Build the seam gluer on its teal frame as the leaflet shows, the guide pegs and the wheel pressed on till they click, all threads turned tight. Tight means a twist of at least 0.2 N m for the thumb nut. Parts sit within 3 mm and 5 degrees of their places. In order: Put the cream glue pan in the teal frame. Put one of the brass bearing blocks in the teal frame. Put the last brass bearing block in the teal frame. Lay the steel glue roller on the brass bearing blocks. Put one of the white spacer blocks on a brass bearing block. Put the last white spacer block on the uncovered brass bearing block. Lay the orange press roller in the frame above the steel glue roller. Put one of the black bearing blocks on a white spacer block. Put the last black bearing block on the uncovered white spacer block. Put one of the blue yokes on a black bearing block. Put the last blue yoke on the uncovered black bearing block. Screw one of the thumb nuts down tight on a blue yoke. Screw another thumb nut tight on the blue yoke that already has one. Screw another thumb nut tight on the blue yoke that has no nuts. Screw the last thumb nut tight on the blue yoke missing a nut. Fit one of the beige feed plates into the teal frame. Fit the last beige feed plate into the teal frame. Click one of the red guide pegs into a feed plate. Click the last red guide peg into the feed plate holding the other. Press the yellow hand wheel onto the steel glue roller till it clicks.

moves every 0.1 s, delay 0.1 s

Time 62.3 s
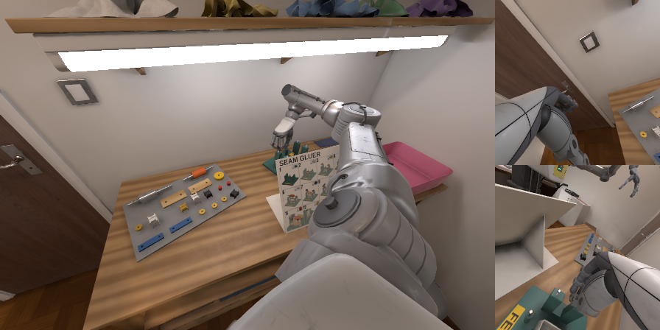C541 R547622421507599492421501438000t518543632i524556632m506557631r488566622e581558361 L376552305500600500570500428104t509510633i525388635m506387635r489387631e361537210 E456541

Rr501504503
R500499498r501504503
Rr500504503
Rr500503503
R500498498r500503503
Rr500503503
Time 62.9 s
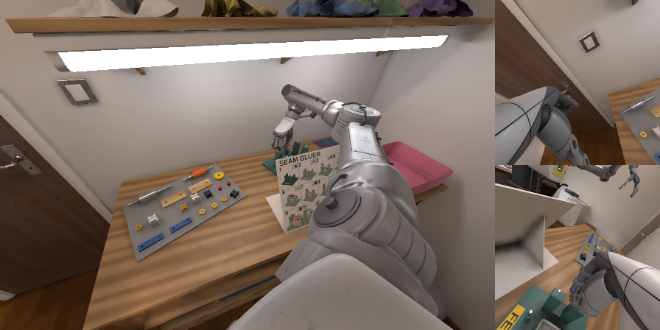C541 R547622421507599492421501438000t518543632i524556632m506557631r489573628e581558361 L376552305500600500570500428104t509510633i525388635m506387635r489387631e361537210 E456541

Rr500504503
hold
Rt499495502i500508503m500497496r500500501
Rt496481505i501524507m499489482r499485492
Rt494464505i496543505m499487464r500468471
Rt493455499i495540500m500494460r500471454
Rt495467496i495530495m501502470r502485453
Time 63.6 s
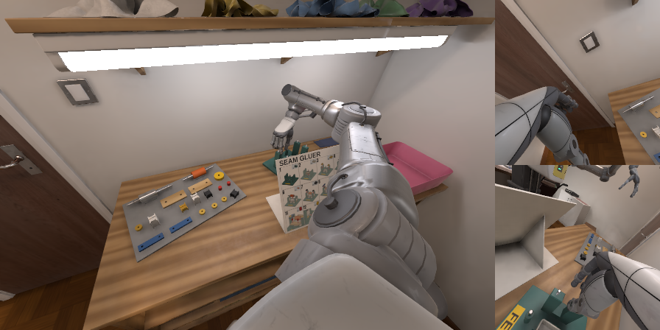C541 R547622421507599492421501438023t514524637i524581639m505545611r488558620e581558361 L376552305500600500570500428104t509510633i525388635m506387635r489387631e361537210 E456541

Rt497481496i495515496m501503486r501497474
Rm501502495r500501488
Rr500501495
Rt501504500i500499500m500500499
R501497499502503501500t501507501i500495501
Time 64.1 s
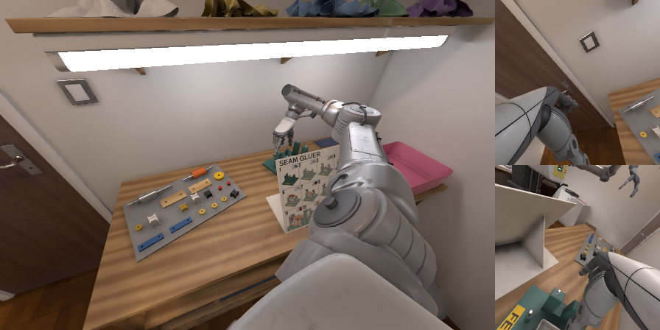C541 R547622421507599492421501438073t509490633i516610635m507547581r489543573e581558361 L376552305500600500570500428104t509510633i525388635m506387635r489387631e361537210 E456541

R502495499504506502500i500496500
R503492500505509504500t501505500
R504491501506511505500t501504500
R503493504505513504500t501504500
R501495506503514502500t501504500i500509498
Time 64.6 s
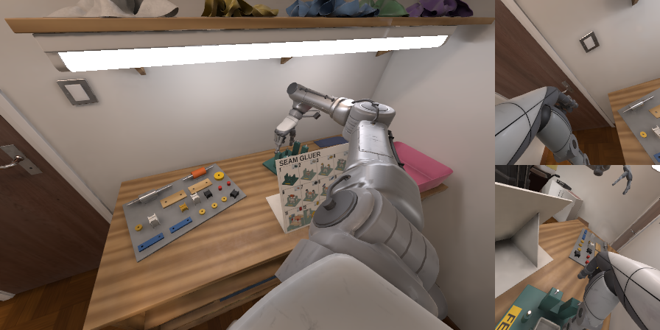C541 R548620422502600499413501450058t510500634i516601637m506547580r489544571e590554356 L376552305500600500570500428104t509510633i525388635m506387635r489387631e361537210 E456541

R500498508501516501500t501504500
R500498510500519501500t501504500
R501499510500520501500t501504500
R501498510501520500500t501504500
R501498510501520500500t501505500
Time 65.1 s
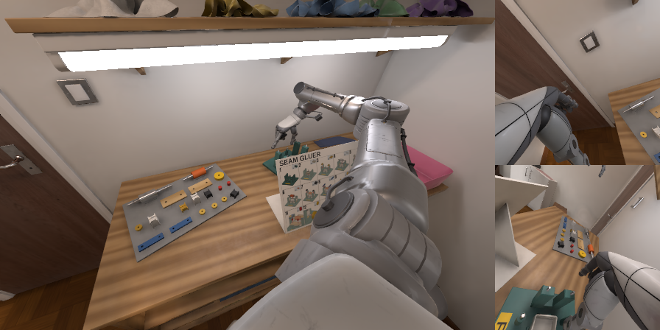C541 R548619427500600499403500476056t511505634i516609635m506547580r489544571e593552354 L376552305500600500570500428104t509510633i525388635m506387635r489387631e361537210 E456541

R501498510501520500500t501504500
R501499511501520500500t501504500
R501499511501520500500t501504500
R501498511501520500500t501504500e503493498
R500498510501519500500t501504500e502492498
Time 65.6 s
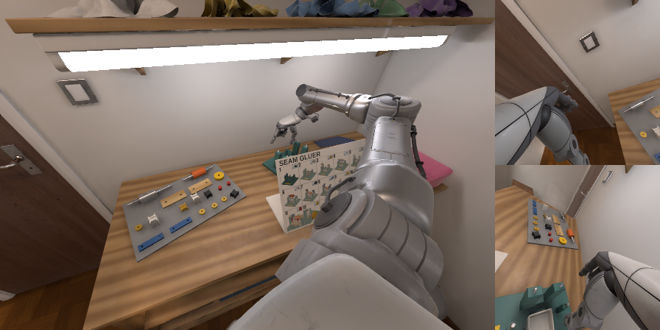C541 R549619434500600500401500516049t512512634i516609635m506547580r489544571e597548352 L376552305500600500570500428104t509510633i525388635m506387635r489387631e361537210 E456541

R501498510501520500500e502493499
R501499510501520500500t501502500e501494500
R500499511500520501500t500502500
R500498511501520501500t500502500
R500499510501520500500t500502500
